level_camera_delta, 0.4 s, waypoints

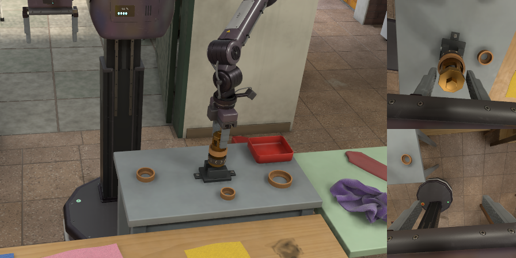R -330 655 1445, 0 100 0, -97 0 -26, 110. L 160 954 1461, 0 100 0, 33 0 -94, 53. Base. Camera 1094, 4 53 84, 100 -8 0

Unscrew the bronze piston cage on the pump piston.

R500500500 L500500500499602500500 B500500500
